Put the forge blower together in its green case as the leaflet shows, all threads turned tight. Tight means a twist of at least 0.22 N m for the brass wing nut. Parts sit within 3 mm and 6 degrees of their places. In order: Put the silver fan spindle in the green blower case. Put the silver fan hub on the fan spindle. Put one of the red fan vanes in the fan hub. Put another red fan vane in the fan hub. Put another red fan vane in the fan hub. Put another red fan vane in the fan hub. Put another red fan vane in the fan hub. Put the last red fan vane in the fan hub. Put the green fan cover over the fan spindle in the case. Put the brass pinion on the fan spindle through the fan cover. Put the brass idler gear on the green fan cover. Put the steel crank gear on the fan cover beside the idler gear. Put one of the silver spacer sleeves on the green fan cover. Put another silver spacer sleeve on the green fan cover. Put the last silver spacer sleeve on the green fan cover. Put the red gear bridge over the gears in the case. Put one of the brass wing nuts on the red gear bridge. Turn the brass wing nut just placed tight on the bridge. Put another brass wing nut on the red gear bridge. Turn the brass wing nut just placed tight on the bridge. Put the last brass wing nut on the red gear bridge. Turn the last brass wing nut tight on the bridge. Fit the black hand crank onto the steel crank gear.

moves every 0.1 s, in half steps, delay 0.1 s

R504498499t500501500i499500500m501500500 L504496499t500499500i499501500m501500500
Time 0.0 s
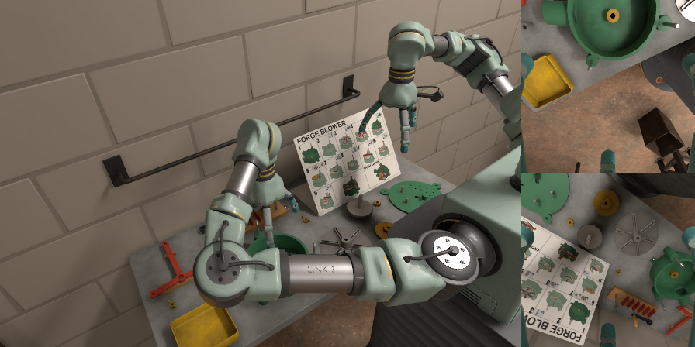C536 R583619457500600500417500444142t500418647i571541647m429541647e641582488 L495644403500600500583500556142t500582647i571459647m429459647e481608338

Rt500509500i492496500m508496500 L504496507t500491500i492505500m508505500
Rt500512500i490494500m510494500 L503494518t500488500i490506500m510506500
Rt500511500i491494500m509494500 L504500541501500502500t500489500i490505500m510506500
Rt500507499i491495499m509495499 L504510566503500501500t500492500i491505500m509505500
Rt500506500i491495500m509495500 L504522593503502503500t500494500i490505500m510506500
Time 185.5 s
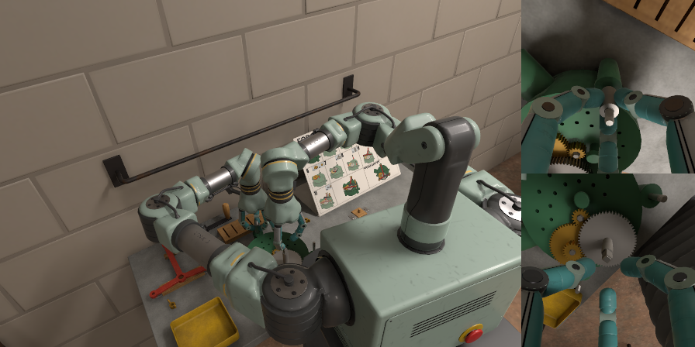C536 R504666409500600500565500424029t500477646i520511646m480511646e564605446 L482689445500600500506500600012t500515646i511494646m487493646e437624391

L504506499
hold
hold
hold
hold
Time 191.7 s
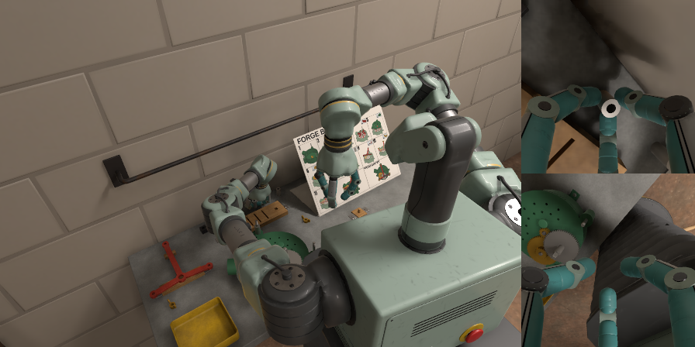C536 R537636414500600500565500424029t500477646i520511646m480511646e595585451 L476709498477591536468458585017t500516647i514492647m486492647e466642411

Lt500491496i488506494m511507494
L501492497t500493497i489505495m510506495
L501486497
L501478497i491505495
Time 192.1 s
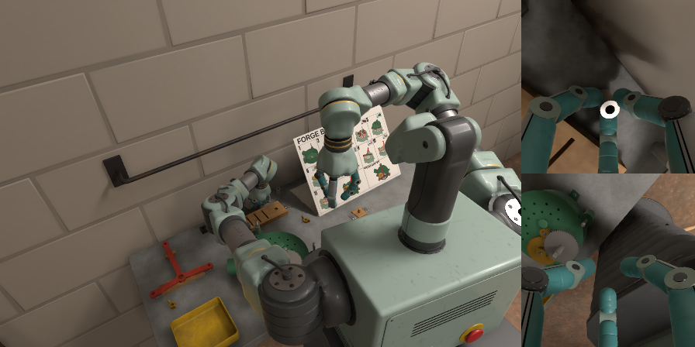C536 R537636414500600500565500424029t500477646i520511646m480511646e595585451 L476709498477591536468458585013t500514646i513492646m487493646e466642411

L501474497m509505495
L501470497t500495497i492505495
L501472497
L501478496t500495498i492505496
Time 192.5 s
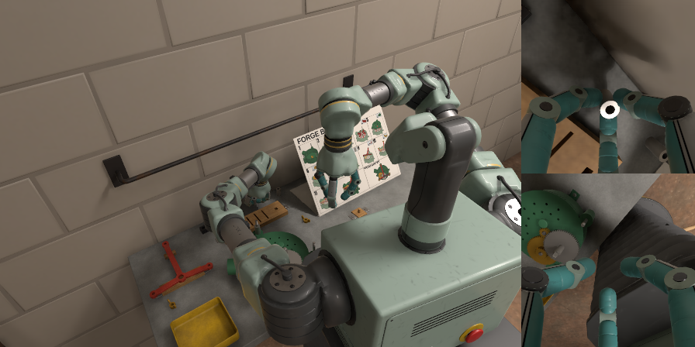C536 R537636414500600500565500424029t500477646i520511646m480511646e595585451 L477706498477591536468458585013t500514645i513492646m487493646e465640411

Lt500493497i490506494m511505494
L499492498t500492496i488507493m512506493
hold
Lt500492497i488506494
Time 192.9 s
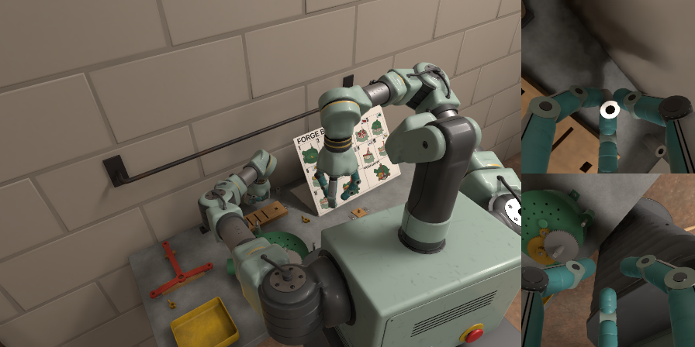C536 R537636414500600500565500424029t500477646i520511646m480511646e595585451 L476704497477591536468458585013t500514645i513493646m487493646e464639411

L501496497i487506493m512507493
L503492495500502500500
R509490501 L505472490500506500500t500492496
R518482509 L509448482498510501500i489506494m511506494
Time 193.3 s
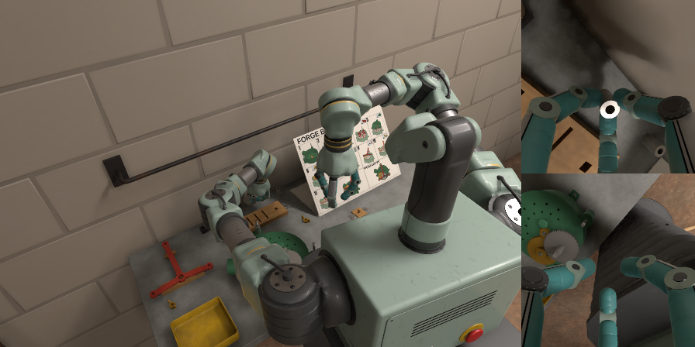C536 R537636414500600500565500424029t500477646i520511646m480511646e595585451 L477704497478591536468458585013t500514646i513492646m487493646e464639411

R534480521 L523428461494518500500t500493497i490506495
R549486529 L541422437490526501500m510506495
R557494535 L556426411488534502500t500494498
R559502534 L565438394488540502500
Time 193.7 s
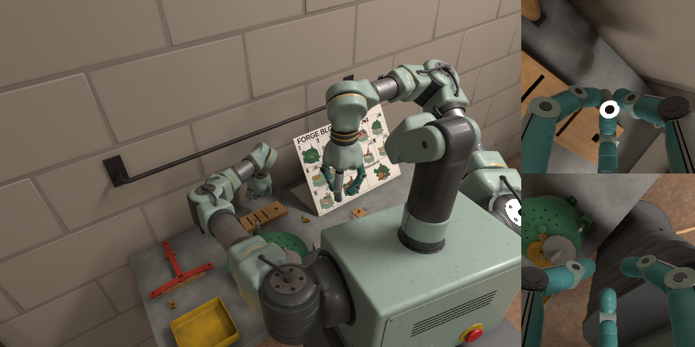C536 R542634417500600500565500424029t500477646i520511646m480511646e601584451 L480694491481592535477461589013t500514646i513492646m487492646e459633409

R546510527 L572452381485544500500t500494497i491505495m509505495
R531516518 L574462376485546498500t500495498i492504496
R518514509500498500500 L576468375485548498500t500496498m508504496
L574470376487548498500i493503496m507504496
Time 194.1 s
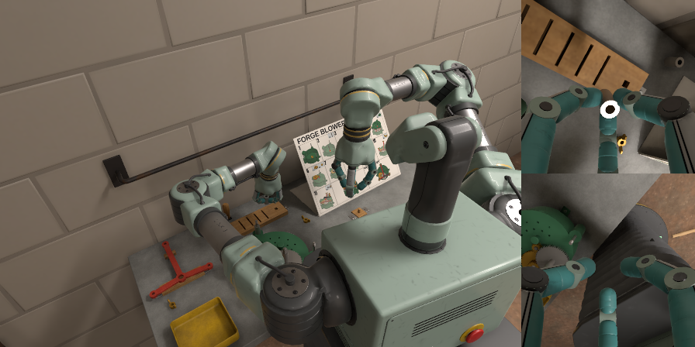C536 R550635421500600500565500424029t500477646i520511646m480511646e611585452 L491686474488594533499467594013t500514646i513492646m487492646e451625404

L574472376487550500500
L574470376489550499500
L574468376489550499500i492504496
L576466375491550497500t500495497i491505496m509505495
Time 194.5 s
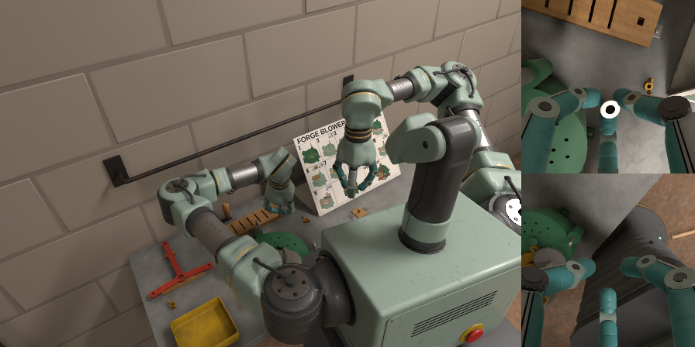C536 R550636422500600500566500425029t500477646i520511646m480511646e612586453 L503682455497596529524472593014t500514646i513492646m487492646e446621400

L577464377492548496500t500494497
L577462377492546496500m510505495
L572464383495542497500t500493497i489506494m511506494
L567468393495536497500
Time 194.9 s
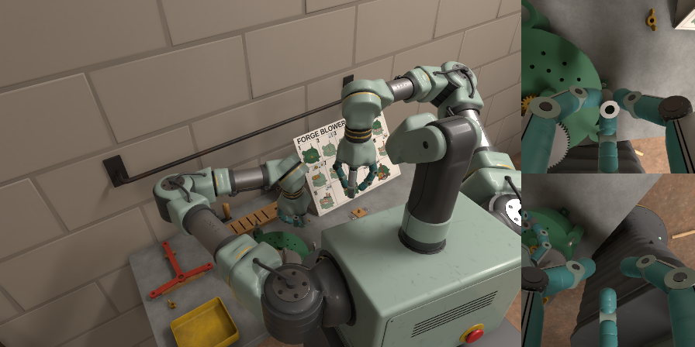C536 R550636422500600500566500425029t500477646i520511646m480511646e612586453 L515677435506597525547475585013t500514645i513492646m487492646e445617399

L555476409497530497500
L547486429497522497500
L531500451
L518510471499508498500
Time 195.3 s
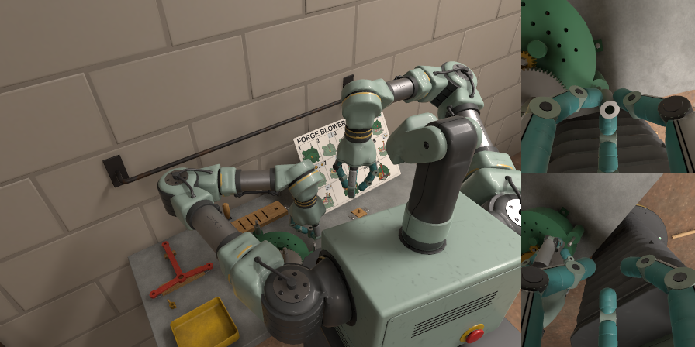C536 R550636422500600500566500425029t500477646i520511646m480511646e612586453 L524673421511597523559475577013t500514645i513492646m487492646e448615401

hold
hold
hold
hold
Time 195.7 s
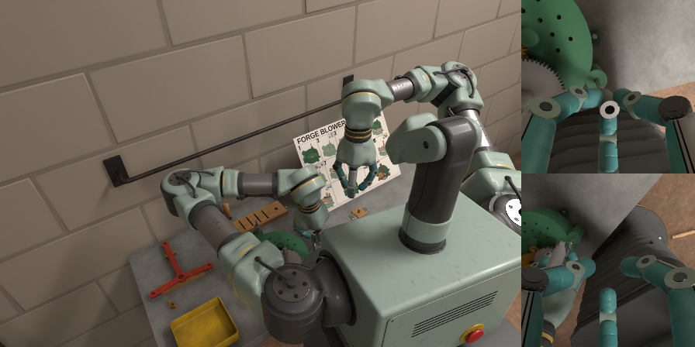C536 R550636422500600500566500425029t500477646i520511646m480511646e612586453 L525675419512597522561475575013t500514645i513492646m487492646e449616402

L501502497499500503500
L499506498499500504500
L499508498
L500510500
L502510499
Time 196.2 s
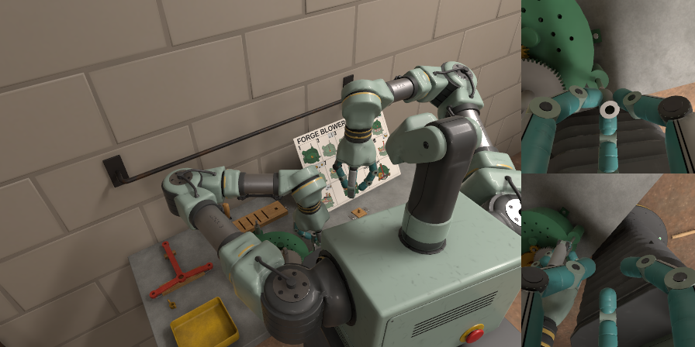C536 R550636422500600500566500425029t500477646i520511646m480511646e612586453 L525676419510597522561476575013t500514645i513492646m487492646e450616403

L501510497
L501508497
L501508497
hold
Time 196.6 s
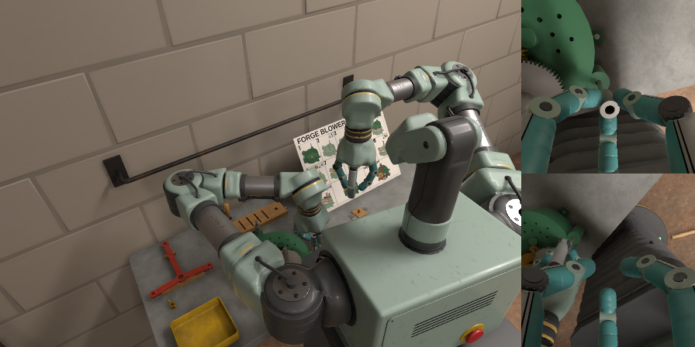C536 R550636422500600500566500425029t500477646i520511646m480511646e612586453 L525678419510597522561477575013t500514645i513492646m487492646e450618403

Lt500494498
hold
hold
Lt500494497i490505495m510506494
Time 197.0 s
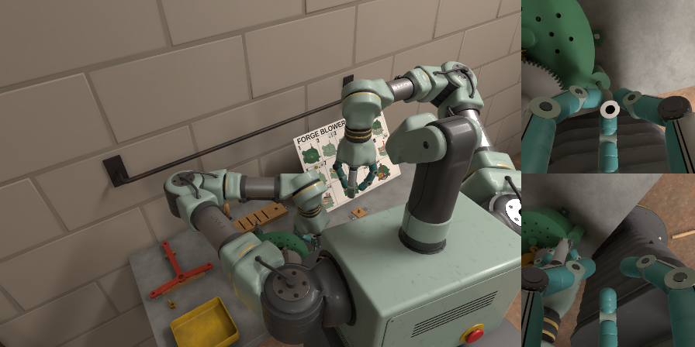C536 R550636422500600500566500425029t500477646i520511646m480511646e612586453 L525679419510597522561477575013t500514646i513492646m487492646e450618403

Lt500495498i491505496m509505495
L499500498i492504496
L499512498t500496498m508505496
L499528498502500499500
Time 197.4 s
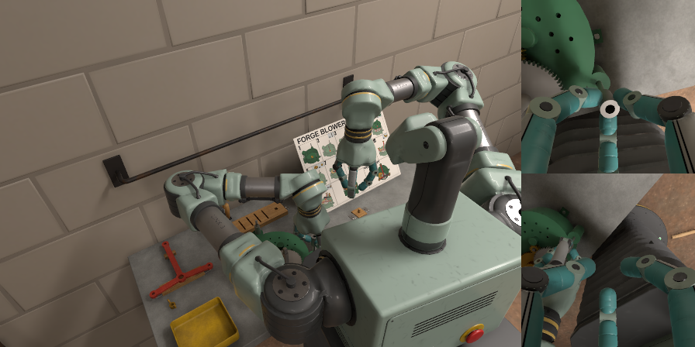C536 R550636422500600500566500425029t500477646i520511646m480511646e612586453 L525679419510597522561477575013t500514646i513492646m487493646e450618403

L499540498m508504496
L501544496504500499500i493504496m508504496
L501540496i492504496
L501536496
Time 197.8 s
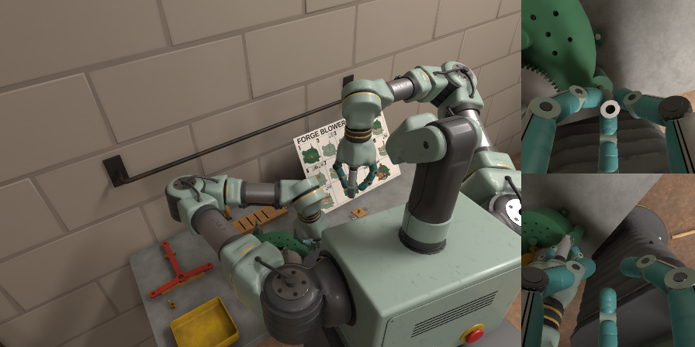C536 R550636422500600500566500425029t500477646i520511646m480511646e612586453 L525684419510597523561476575014t500515646i513492646m487493646e450622403

L499530498502500499500t500495498m509505495
L499524498
L499516498
hold
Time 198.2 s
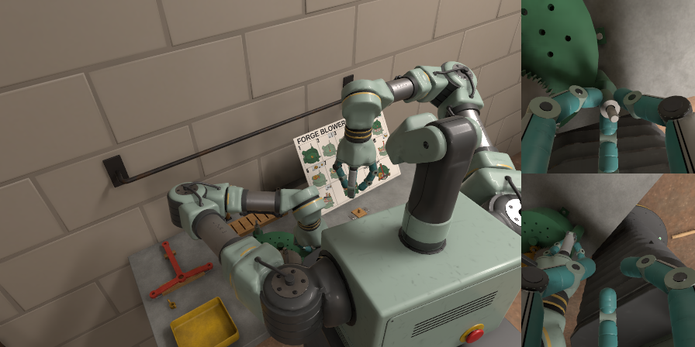C536 R550636422500600500566500425029t500477646i520511646m480511646e612586453 L525690419511597524561475575013t500515646i513492646m487493646e449627403

hold
hold
R505488490 Lt500496499i494503497m507503497
R511480482 L501498497t500499499i498501499m502501499
R523480466 Lt500501500i501500500m499500500
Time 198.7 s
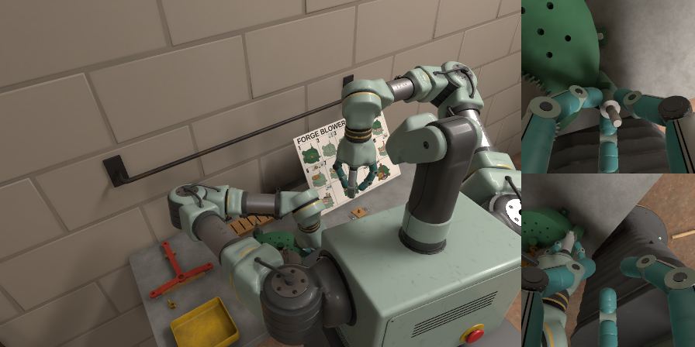C536 R550636422500600500566500425029t500477646i520511646m480511646e612586453 L525691419511597524561475575013t500515646i513493646m487493645e449628403

R533486452e504502501 L502494499t500502500i502499500m498499500
R538494442 L502478499t500503500i503498500m497498500
R538500442 L502458499t500504500i503497500m496498500
R531508452 L502438499497494499500t500505500i504497500m496497500
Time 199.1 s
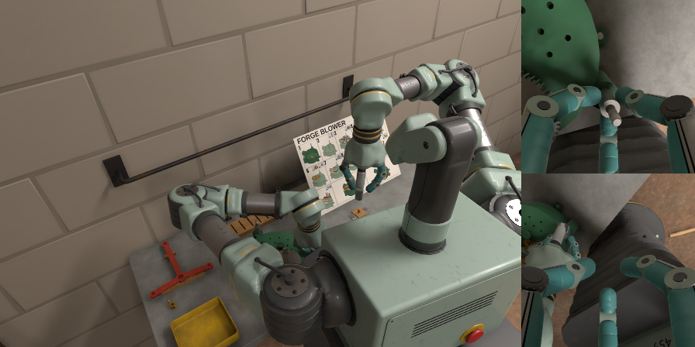C536 R554634416499600500566501425029t500477646i520511646m480511646e613585452 L525690419511597524561475575018t500517646i515492646m485492646e449627403

R521514468 L499424498493486498500t500504500
R513512481 L498414501487474498500i503499500m498498500
L497410505483466499500m498499501
R503502495 L496416508481462500500
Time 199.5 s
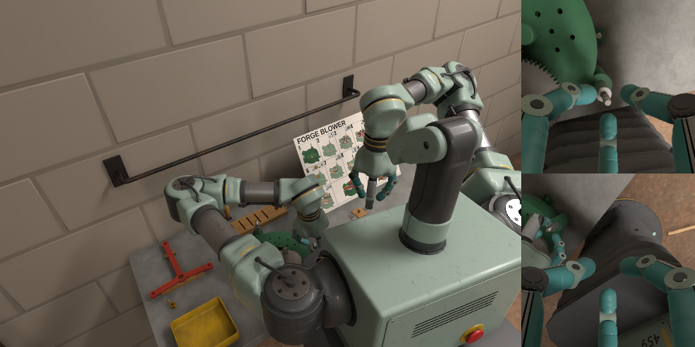C536 R558636410500600500566501425029t500477646i520511646m480511646e612587453 L525680419510597522556476579028t500522646i519489646m481489646e449620403

L495428510482462502500
L489456518484464501500
L483488526486466502500
L476516537484466503500
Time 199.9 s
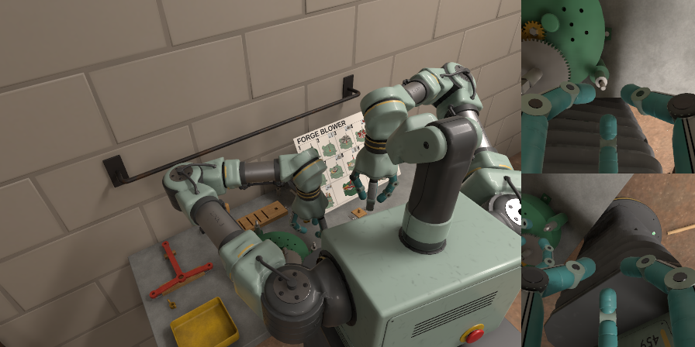C536 R558636409500600500566500425029t500477646i520511646m480511646e612587453 L524668421506599514539485591030t500523646i520489646m480489647e451613404

L471536543484464503500
L471546543485464505500
L473548540487466504500
L479546532489472506500
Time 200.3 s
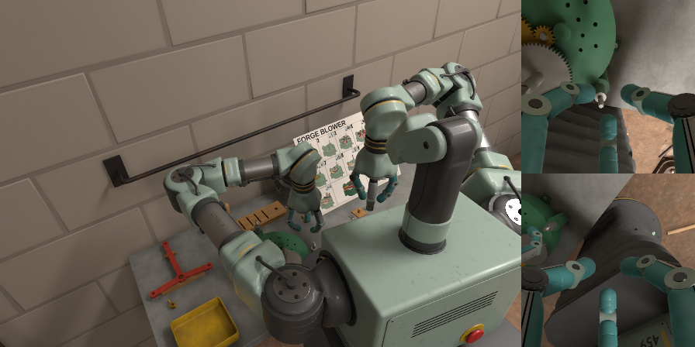C536 R558636409500600500566500425029t500477646i520511646m480511646e612587453 L520672427503600506521494598030t500523646i520489646m480489647e451615404

L486540521493478504500
L493526511
L497514503498492501500
hold
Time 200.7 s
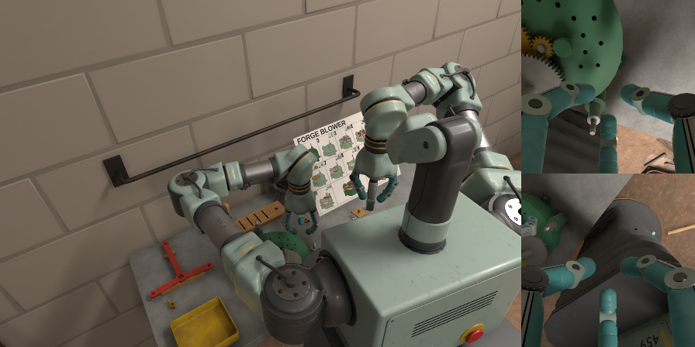C536 R558636409500600500566500425029t500477646i520511646m480511646e612587453 L517679431500600501508499600030t500523646i520489646m480489647e452620405

hold
hold
hold
B501496500
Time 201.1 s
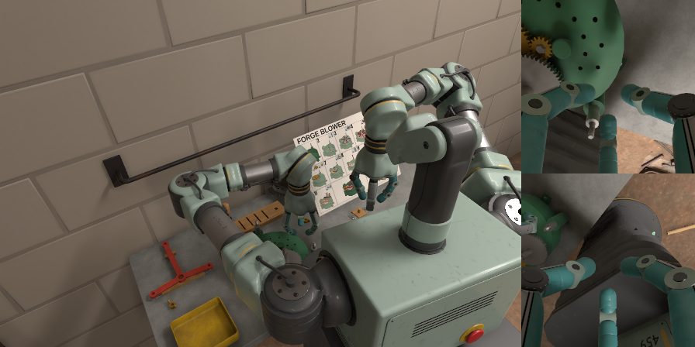C536 R558636409500600500566500425029t500477646i520511646m480511646e612587453 L516680431500600500506500600030t500523646i520489646m480489647e452620405

B503485500
B506470500
B510456500
B512447499
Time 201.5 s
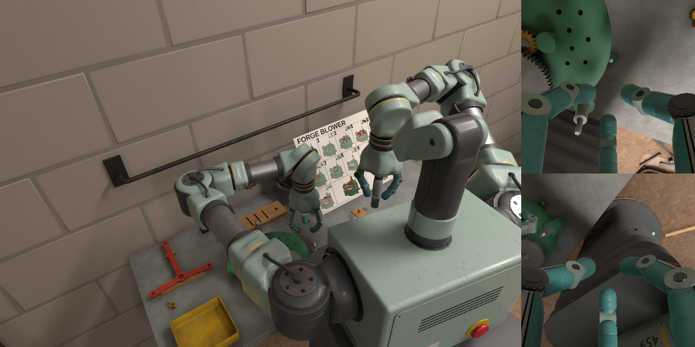C536 R564636413500600501566500425029t500477646i520511646m480511646e617587456 L522680435501600501506499600030t500523646i520489646m480489647e457620408

B512444499
B511448499
L494496494 B509457500
B506470500
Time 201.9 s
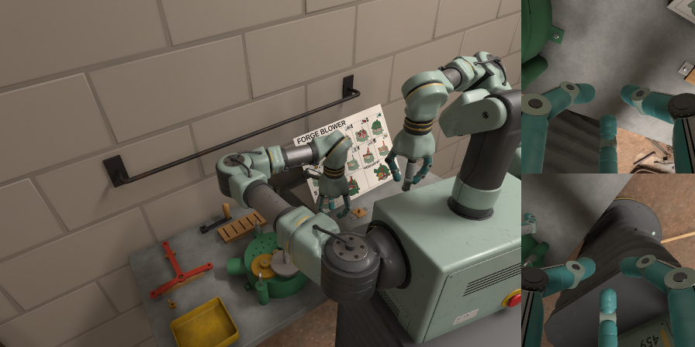C536 R586636427499600500566500425029t500477646i520511646m480511646e636587468 L544680448500600500506500600030t500523646i520489646m480489647e476620420

B503486500
hold
hold
hold
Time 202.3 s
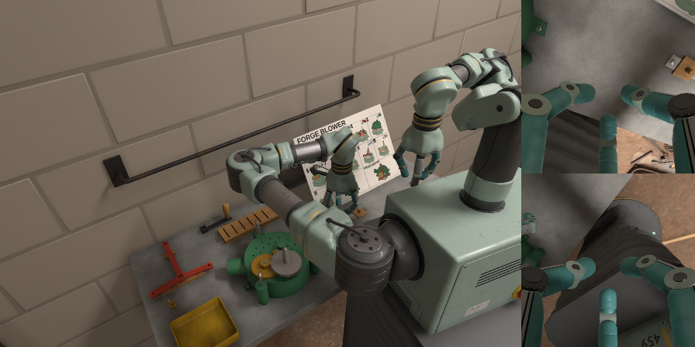C536 R590636428500600500566500425029t500477646i520511646m480511646e642587472 L548680451500600500506500600030t500523646i520489646m480489647e482620424

hold
hold
hold
hold
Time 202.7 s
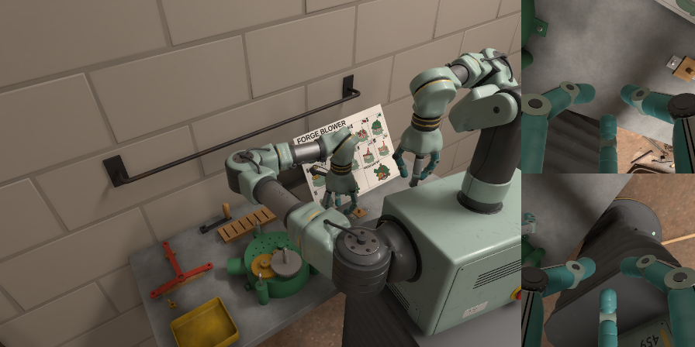C536 R590636429500600500566500425029t500477646i520511646m480511646e643587472 L548680451500600500506500600030t500523646i520489646m480489647e483620424

hold
L489486506503492501500t500501500i501499500
L476476518506482500500
L453468538511464501500
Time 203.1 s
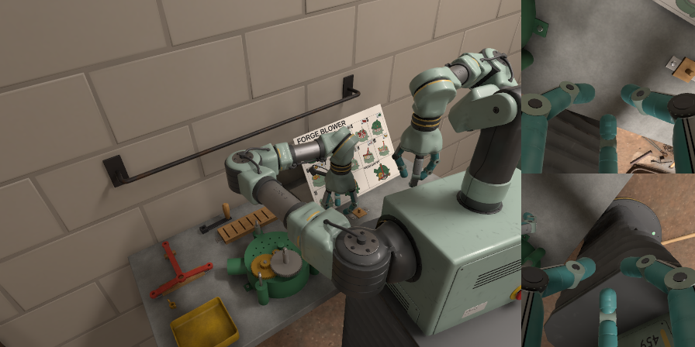C536 R590636429500600500566500425029t500477646i520511646m480511646e643587472 L547680451500600501505499600030t500523646i520488646m480489647e483620424

L430468558517448501500
L406474576521432500500
L387486588522424497500
L377502595523420495500
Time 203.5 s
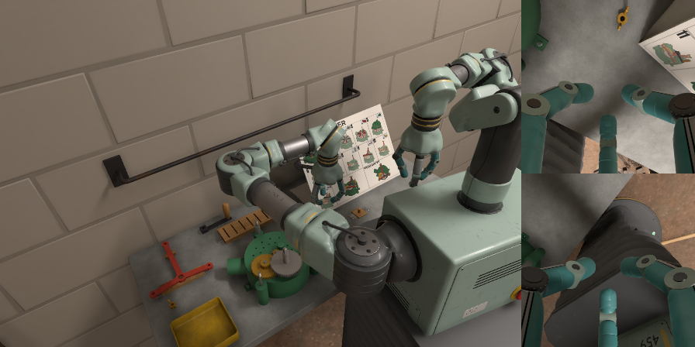C536 R590636429500600500566500425029t500477646i520511646m480511646e643587472 L536675461499600509477491597031t500523646i521488646m480489647e478618420

L374520598523422493500
L377534602525424492500
L382544604524424490500
L395554613526424488500
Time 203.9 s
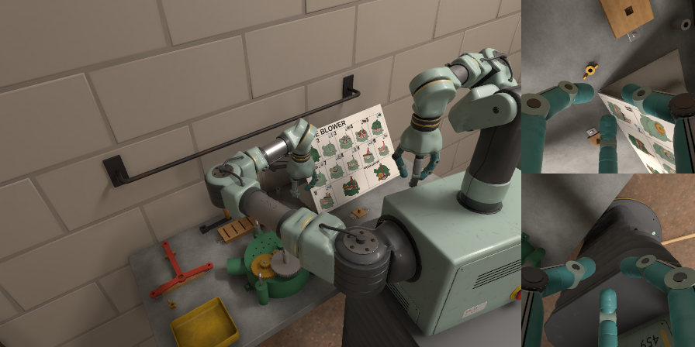C536 R589636429500600500566500425029t500477646i520511646m480511646e643587472 L517678477497598520439482577031t500523646i521488646m480489647e472622414

L412560620527422485500
L435564627526424483500
L454564628528428483500m499499500
L473562613524438484500
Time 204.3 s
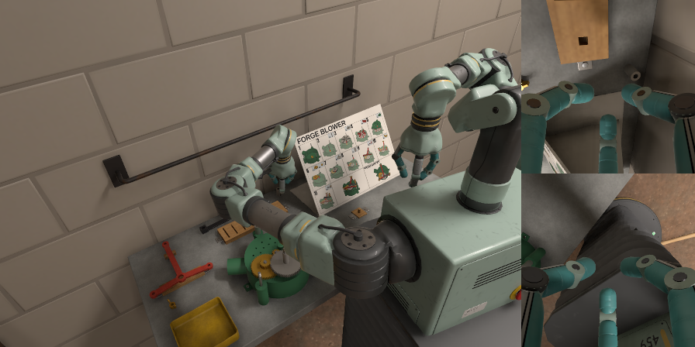C536 R589636429500600500566500425029t500477646i520511646m480511646e643587472 L503688497494595531411481542031t500524646i521488646m480489647e473632415

L483558593521450485500
L493550563513466489500
L497544537508480493500
L501530516
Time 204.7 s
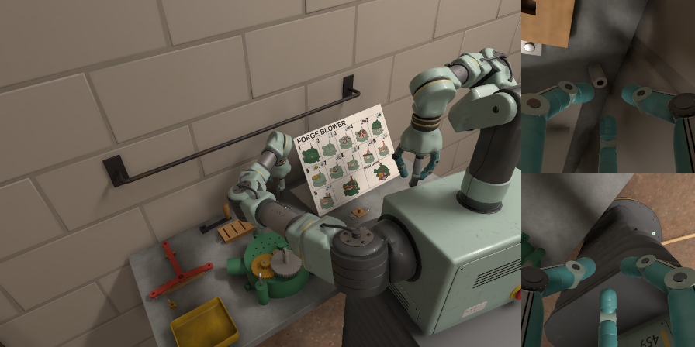C536 R590636429500600500566500425029t500477646i520511646m480511646e643587472 L499697512492592538402485516032t500524646i521488646m479488647e482641421

hold
hold
hold
L503496497500500500500
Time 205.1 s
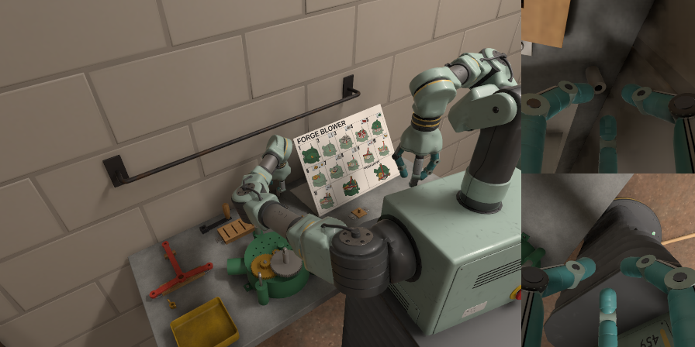C536 R590636429500600500566500425029t500477646i520511646m480511646e643587472 L499700513492592539402486513032t500524646i521488646m479488647e485644422

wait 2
L504502499497500499500
L504508499497500497500
L506514498494500495500
L503518497492500494500
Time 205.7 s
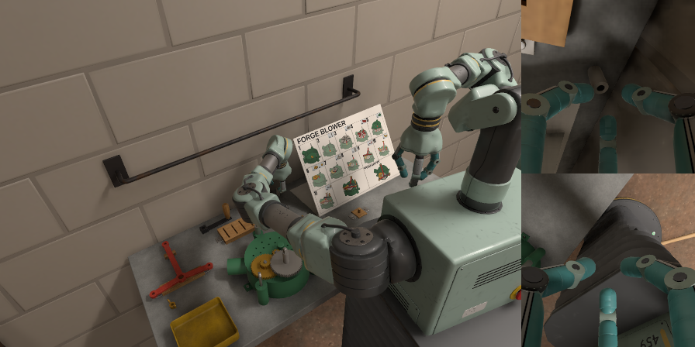C536 R590636429500600500566500425029t500477646i520511646m480511646e643587472 L500701513493592538402487513032t500524646i521488646m479488647e485644423

L503524497489500493500
L502530499487500492500
L502532499487500492500
L500530500489500493500
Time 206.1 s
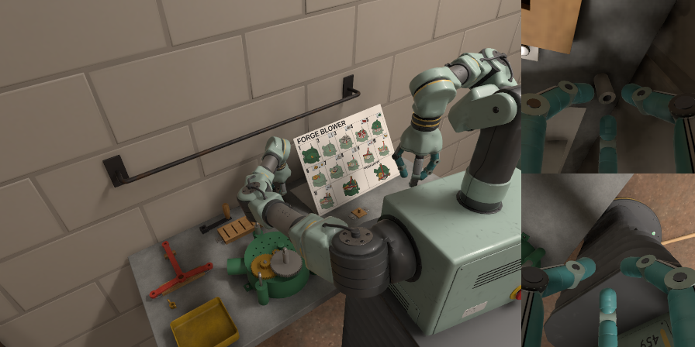C536 R590636429500600500566500425029t500477646i520511646m480511646e643587472 L500706513497595532401492514032t500524646i521488646m479488647e488645424

L501520497492500494500
hold
hold
L501498497
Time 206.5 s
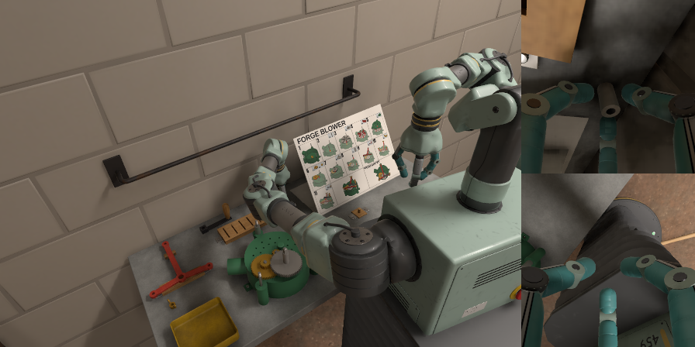C536 R590636429500600500566500425029t500477646i520511646m480511646e643587472 L500709513500596528401496514032t500524646i521488646m479488647e492646427

hold
hold
Lt500496500i497502500m504502500
Li492505500m504503500
Lt500496500i497502500m504503500
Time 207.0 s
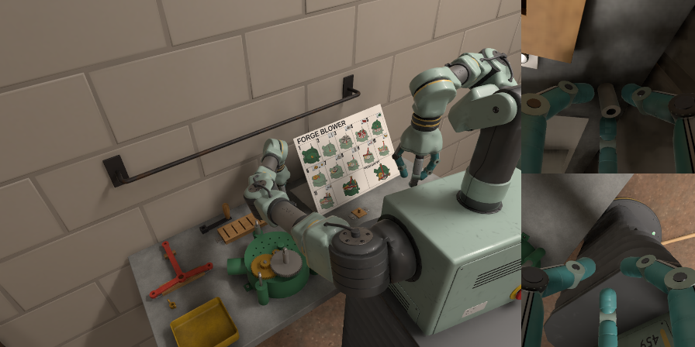C536 R590636429500600500566500425029t500477646i520511646m480511646e643587472 L500709513500596527401496514031t500523646i520488646m479488647e493646427

Lt500496500i496502500m505503500
Lt500496500i497502500m505502500
Lt500499500i497501500m503501499
Lt500495498i492504497m507504496
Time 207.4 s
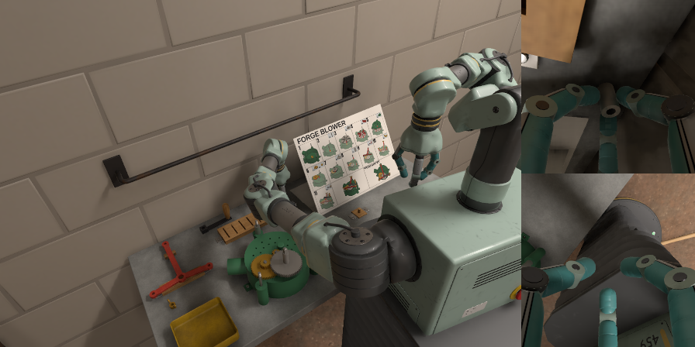C536 R590636429500600500566500425029t500477646i520511646m480511646e643587472 L500709513500596528401496514018t500517646i515491646m485491647e492646427

Lt500491496i488507494m512507494
Lt500489495i487508492m513507493
L501492496503500501500
L501486496505500503500t500491496i488507493m511506494
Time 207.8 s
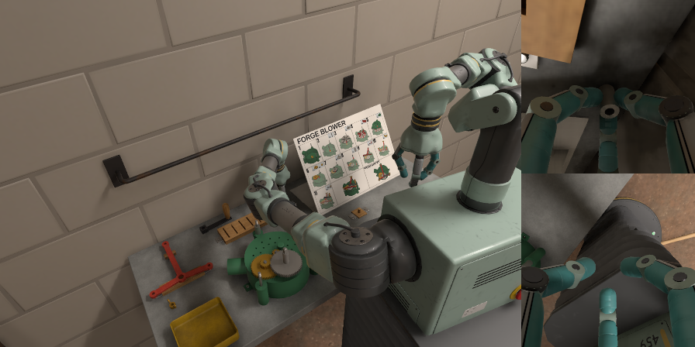C536 R590636429500600500566500425029t500477646i520511646m480511646e643587472 L500709513500596528401496514013t500515646i513493646m488493645e492646427

L501478496508500504500i489506494m510505495
L503474495508500506500t500492497
L501470497508500506500t500493497
L501472497508500506500i490506494m509504495
